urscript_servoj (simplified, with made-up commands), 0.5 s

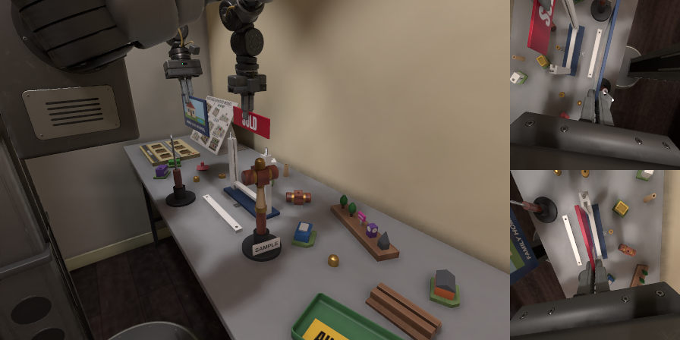R joints 109 0 -107 91 -70 19 96, 504 6 320, 0 5 -100, 100 -8 0, 4. L joints 115 39 -100 136 -64 17 97, 384 166 366, -2 -26 -97, -100 8 0, 4. Torso joints 813. Camera 15 -683 489, 55 74 -39, 80 -61 -3
right: servoj([1.9065, 0.0009, -1.8600, 1.5843, -1.2284, 0.3305, 1.6769])
right: rq_move(246)
left: servoj([2.0157, 0.6809, -1.7502, 2.3794, -1.1200, 0.2918, 1.6935])
left: rq_move(246)
set_torso([0.813])

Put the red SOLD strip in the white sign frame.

right: servoj([1.8127, -0.0798, -1.8928, 1.4954, -1.1941, 0.2567, 1.6793])
right: rq_move(255)
left: servoj([2.0157, 0.6859, -1.7499, 2.3823, -1.1190, 0.2916, 1.6921])
left: rq_move(255)
